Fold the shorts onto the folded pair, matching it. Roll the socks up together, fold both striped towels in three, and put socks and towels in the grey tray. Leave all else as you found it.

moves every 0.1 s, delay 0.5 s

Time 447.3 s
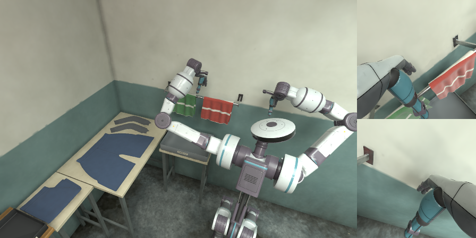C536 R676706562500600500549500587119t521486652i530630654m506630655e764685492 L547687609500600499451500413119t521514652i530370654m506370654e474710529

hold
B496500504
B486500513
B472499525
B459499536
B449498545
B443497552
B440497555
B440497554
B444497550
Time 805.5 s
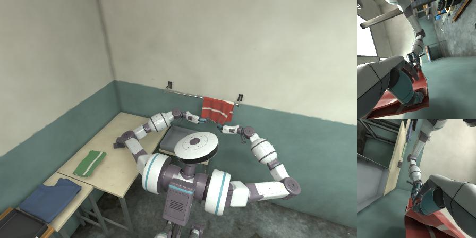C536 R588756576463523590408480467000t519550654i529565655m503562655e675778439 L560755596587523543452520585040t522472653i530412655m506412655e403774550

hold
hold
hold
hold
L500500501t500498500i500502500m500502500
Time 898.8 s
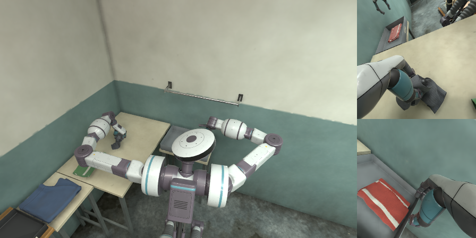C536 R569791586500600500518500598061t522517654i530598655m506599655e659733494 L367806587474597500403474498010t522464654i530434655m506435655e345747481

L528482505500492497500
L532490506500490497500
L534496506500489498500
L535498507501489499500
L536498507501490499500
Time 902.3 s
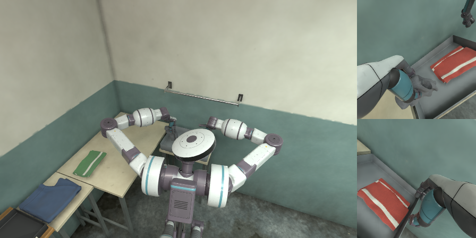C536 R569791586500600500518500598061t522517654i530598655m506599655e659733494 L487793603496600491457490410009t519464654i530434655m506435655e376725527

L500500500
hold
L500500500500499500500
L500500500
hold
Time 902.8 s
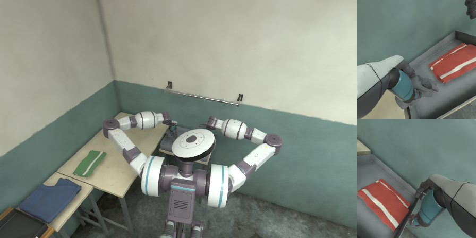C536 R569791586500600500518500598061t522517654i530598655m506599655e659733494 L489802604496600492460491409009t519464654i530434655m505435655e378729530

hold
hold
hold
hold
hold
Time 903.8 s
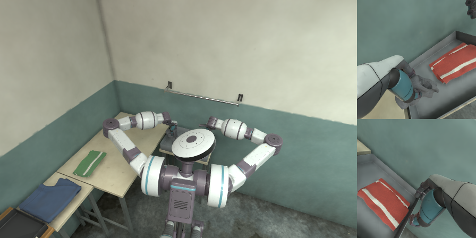C536 R569791586500600500518500598061t522517654i530598655m506599655e659733494 L489802604496600492460491409009t519464654i530434655m505435655e378729530

L500513504
L501516507
L502517509e506503506
L504516512
L505514515i499510497
L505512516
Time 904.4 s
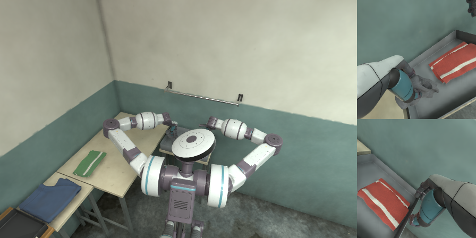C536 R569791586500600500518500598061t522517654i530598655m506599655e659733494 L489805604496600492460491409009t519464654i530434655m505435655e379730531

L506512516
L505513515t503482496m501507497
L505513515501500499500i499510496
L506513515502500499500e510503508
L505514515502500499500i499511496
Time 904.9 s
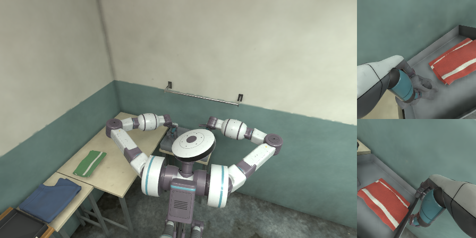C536 R569791586500600500518500598061t522517654i530598655m506599655e659733494 L491813611496600492460491409009t519464654i530434655m505435655e384733536

L506513514502500499500
L505514514502500499500
L505513515503499499500
L505513514504500499500
L505512512503500499500
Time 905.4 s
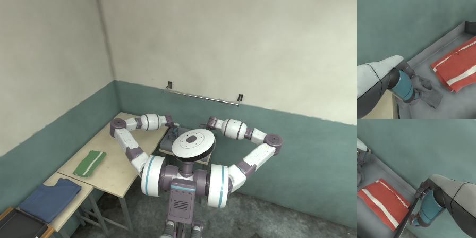C536 R569791586500600500518500598061t522517654i530598655m506599655e659733494 L494821619497600493460493409009t519464654i529435655m506435656e389736541

L504510511503500499500m500508497
L503507508
L501505505502500499500i500511496
Lt504481495
L500501501
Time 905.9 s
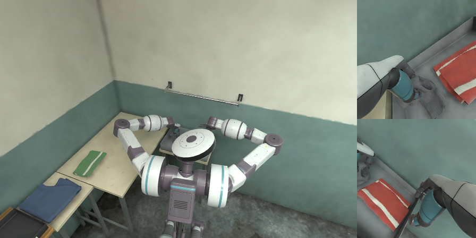C536 R569791586500600500518500598061t522517654i530598655m506599655e659733494 L497828627499600497460497408009t519465654i529435655m506435656e394740544

hold
hold
L500500499501500499500
L499499497503500499500e497499498
L498499496505500498500
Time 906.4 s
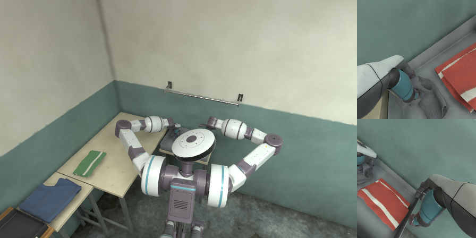C536 R569791586500600500518500598061t522517654i530598655m506599655e659733494 L498831630500600500460500408009t519465654i530435655m505435656e395742545

L498499495507499497500
L497500494508499496500
L498500493509500496500
L497500492510500496500
L498500491511500496500
L497501491511500495500
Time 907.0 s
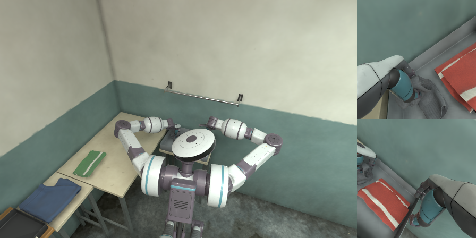C536 R569791586500600500518500598061t522517654i530598655m506599655e659733494 L498831630502600506460506409009t519464654i530435655m505435656e391744543

L497501491510500495500e485517487
L497502490510500495500e486517487
L497502490510500495500
L498503489510500496500
L497504489510500496500
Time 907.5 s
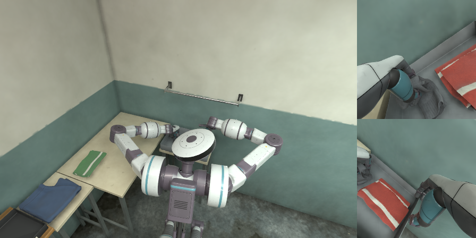C536 R569791586500600500518500598061t522517654i530598655m506599655e659733494 L497830626510597524461526411009t519464654i530435656m505435656e382752536

L497505490510500496500
L498504492508500496500
L499503494506500497500
L499502495504500498500
L499502497502500499500
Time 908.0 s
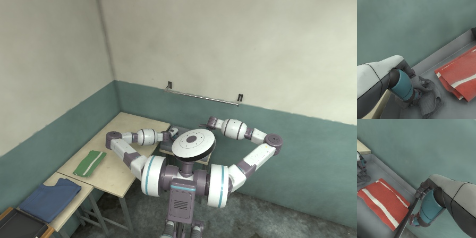C536 R569791586500600500518500598061t522517654i530598655m506599655e659733494 L496831621518589541464545418009t519464654i530435656m505435656e375762529

hold
hold
hold
hold
hold
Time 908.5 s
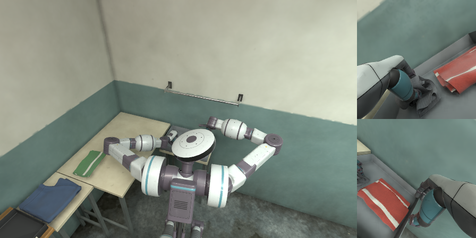C536 R569791586500600500518500598061t522517654i530598655m506599655e659733494 L495832618522583551467556424009t519464654i530435656m505435656e372768525

L500501500
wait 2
L500500501
hold
L500500500
Lt503482496i499511496
L500500499498500501500t503491498i500501499m500498498
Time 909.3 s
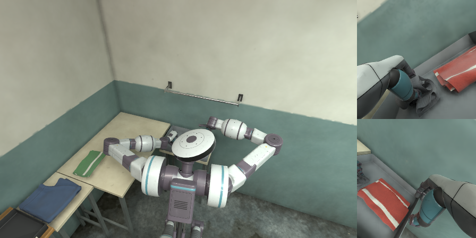C536 R569791586500600500518500598061t522517654i530598655m506599655e659733494 L495832618522583551467556424009t519464654i530435656m505435656e372769525

L499499499496500502500t502506500i500482501m500486500
L499498498493500503500t502517499i500472499m501472500
L499497498491500504500t502520499i499473499m501470498e503479507
L500497498491500504500t501516499i500479498m501479498
L500497497491500504500t500506500i500491499m500491498
L499498496492500503500t500501500
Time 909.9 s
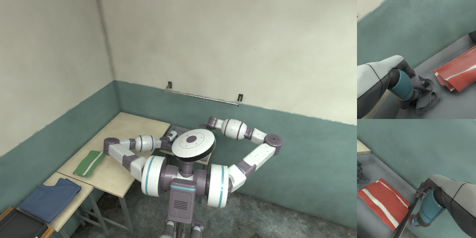C536 R569791586500600500518500598061t522517654i530598655m506599655e659733494 L495832618522584550466555423010t519464654i530434656m505434656e373768525

L499497497494500502500
L499499496495500502500i500501500
L499498496496500502500
L499498496496500502500
L499498497497500502500
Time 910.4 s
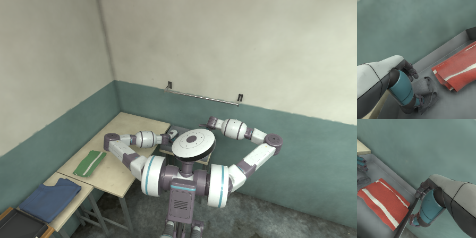C536 R569791586500600500518500598061t522517654i530598655m506599655e659733494 L495831616516592536463539416062t521483653i530401654m506401654e374758528

L499499497497500501500
L499499496497500501500
L498499496498500501500
L498498496498500501500
L498499496498500501500
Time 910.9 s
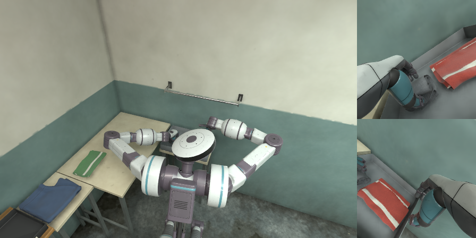C536 R569791586500600500518500598061t522517654i530598655m506599655e659733494 L494830613512595528462531413061t521483653i530402654m506401654e375755529

L499499496498500501500
L499499495498500501500
L499498496
L498499496499500500500
L498499496498500500500
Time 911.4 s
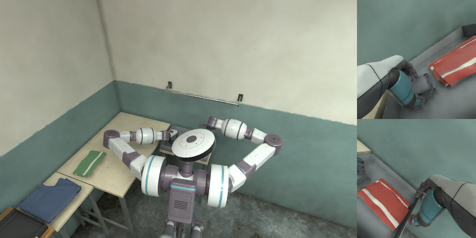C536 R569791586500600500518500598061t522517654i530598655m506599655e659733494 L493830611511596524461527412061t521483653i530402654m506401654e374753529

hold
hold
hold
hold
L500500499499500501500
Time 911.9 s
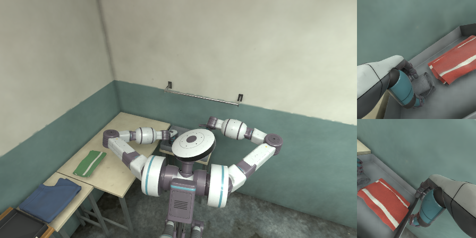C536 R569791586500600500518500598061t522517654i530598655m506599655e659733494 L492829609510597522461524411061t521483653i530402654m506401654e374752528

L500500498498500501500
L499499498497500502500e503491503
L499499497495500503500
L499499496493500503500
L498500495492500503500
L498498495492500503500
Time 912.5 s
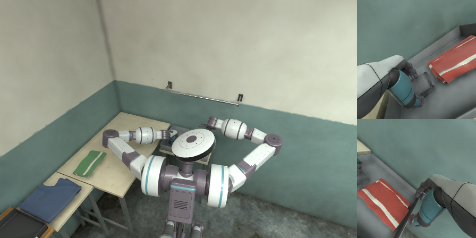C536 R569791586500600500518500598061t522517654i530598655m506599655e659733494 L492829608509598520461522411061t521483653i530402654m506401654e374752528

L498498494492500503500
L498498494493500503500
L499498495495500503500
L499498497496500502500
L499499499497500501500
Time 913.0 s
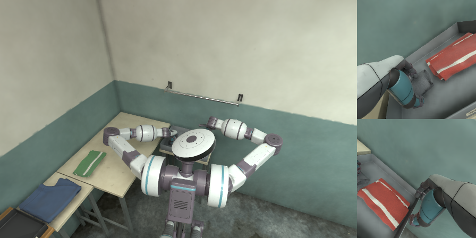C536 R569791586500600500518500598061t522517654i530598655m506599655e659733494 L491829606505599510460511409061t521483653i530402654m506401654e375747530

L500499499
hold
hold
hold
hold
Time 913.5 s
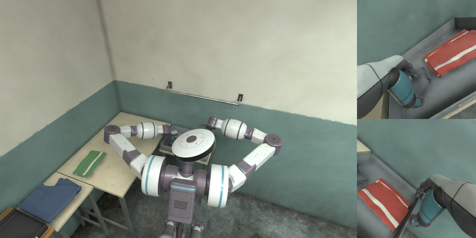C536 R569791586500600500518500598061t522517654i530598655m506599655e659733494 L490828602500600499460499408061t521483653i530402654m506401654e377744531

Rt500497500i500504500m500504500 L500495500t500504500i500496500m500497500
L500490500e501492500
Rm500503500 L500483500
L501478500
L502472500
R502500500 L504469499501500500500
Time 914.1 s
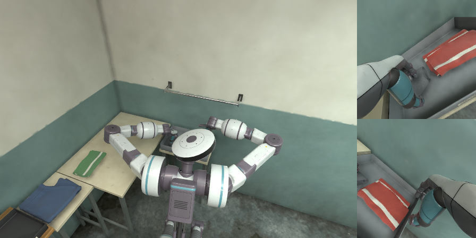C536 R569791586500600500518500598061t522517654i530598655m506599655e659733494 L490828602499600498460498408061t521483653i530402654m506401654e377743531

R505501500 L508468498502500500500e502486501
R507501499 L512470497502500499500e505486502
R508501499 L517471496502500499500e506488504
R509502499 L520475495502500499500e510489507
R508501500501497500500 L524478493502498499500e514487510
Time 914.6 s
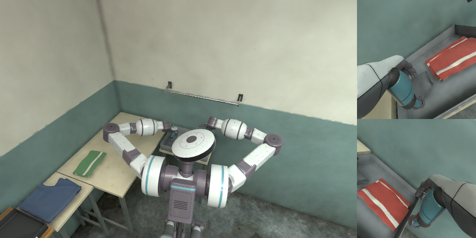C536 R569791586500600500518500598067t522515654i530602655m506602654e659733493 L491814602500600499460499408068t521486653i530398654m506398654e376738530

R507501500502494500500 L526483491501495500500
R507500499502492500500 L529486489501494500500
R506501499501492500500 L531490488501493500500
R505501499501492500500 L531492488501493501500
R505501500502492500500 L531493488500494501500e531489519
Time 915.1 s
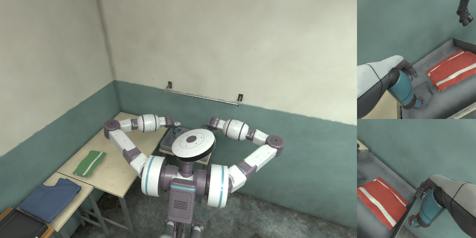C536 R573792585500600500516500599067t522515654i530602655m506602654e662734490 L500800600502600503461503408068t521486653i530398654m506398654e381731533

R504500500502493500500 L531495488500494500500e531486517
R503500499501494500500 L530497487501495500500
R503501499501494501500 L527498488501496500500
R502501500501495501500 L522499490500496500500
R501500500500497500500 L517499493
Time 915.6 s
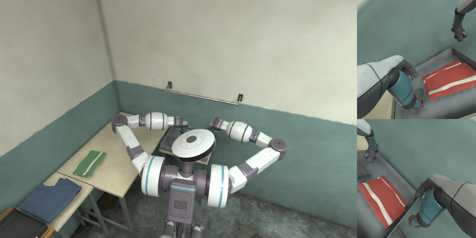C536 R576792585501600503501497600067t522515654i530602655m506602654e666736484 L516794593501600504473504404068t521486653i530398654m506398654e395726543

R500500500500498500500 L512500496500498500500
L506500498
hold
hold
hold
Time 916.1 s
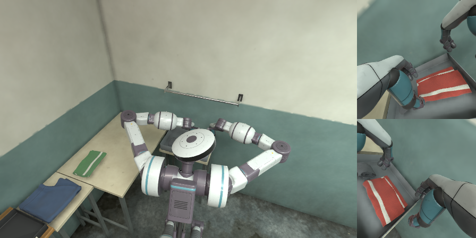C536 R577792585500600505492495600067t522515654i530602655m506602654e668737481 L530792587501600505481505402068t521486653i530398654m506398654e409723549

B500500502
B501500507
B503500515
B504500523
B505501531
B506501538
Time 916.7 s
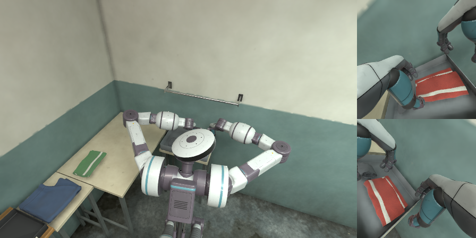C536 R577792585500600505491495599067t522515654i530602655m506602654e668738481 L531792587501600505482505402068t521486653i530398654m506398654e411723550

B508501544
R500500500 B509500551
B510500557
B511501562
B511502567
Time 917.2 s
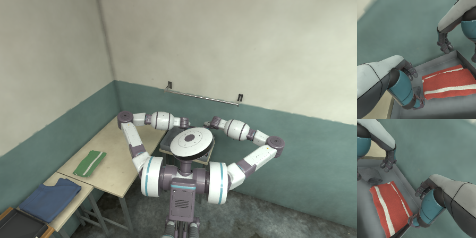C536 R560792593499600505481495598067t522515654i530602655m506602654e660738499 L514792591500600505492505400068t521486653i530398654m506398654e398723543

B512502572
B513501576
B513501578
B513502580
B514502582
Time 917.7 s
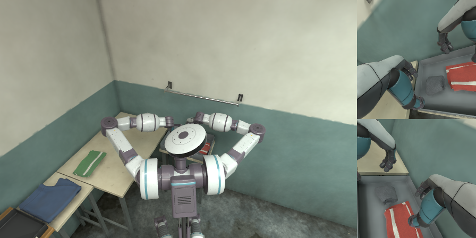C536 R524792605499600505462495593067t522515654i530602655m506602654e644738528 L479792594499600505511505401068t521486653i530398654m506398654e377723527

B514502583
B514502583
B514501582
B514501580
B513501577
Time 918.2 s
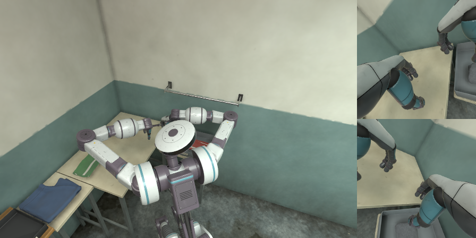C536 R466792609497600504437495577067t522515654i530602655m506602654e604738569 L427792585498600505540505408068t521486653i530398654m506398654e349723492

B513502575
B512502572
L500500499 B511501567
B510501561
B510501556
